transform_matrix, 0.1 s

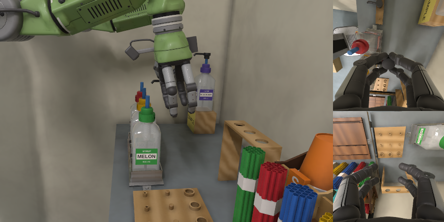R 460 -353 1025, 20 -5 -98, 23 97 0, 46, tips 18 -31 146, 18 31 146, -18 31 146, -18 -31 146. L 594 34 1015, 0 0 -100, 99 -12 0, 1, tips 19 8 145, 18 -9 145, -18 -9 144, -18 9 145. Base. Camera 231 -826 1156, 38 89 -27, 92 -38 5
right matrix: -0.953 0.227 0.199 0.460 0.222 0.974 -0.046 -0.353 -0.204 0.001 -0.979 1.025; gripper: 0.046; thumb: 0.018 -0.031 0.146; index: 0.018 0.031 0.146; middle: -0.018 0.031 0.146; ring: -0.018 -0.031 0.146
left matrix: 0.121 0.993 0.002 0.594 0.993 -0.121 0.004 0.034 0.004 0.001 -1.000 1.015; gripper: 0.001; thumb: 0.019 0.008 0.145; index: 0.018 -0.009 0.145; middle: -0.018 -0.009 0.144; ring: -0.018 0.009 0.145
base: 0.000 0.000 0.000

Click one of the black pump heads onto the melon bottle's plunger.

right matrix: -0.953 0.227 0.199 0.461 0.222 0.974 -0.046 -0.353 -0.204 0.001 -0.979 1.025; thumb: 0.019 -0.031 0.146
left matrix: 0.096 0.995 0.000 0.571 0.995 -0.096 0.006 -0.012 0.006 0.000 -1.000 1.035; gripper: 0.000; thumb: 0.019 -0.003 0.139; index: 0.018 0.008 0.136; middle: -0.018 0.007 0.136; ring: -0.018 -0.009 0.136
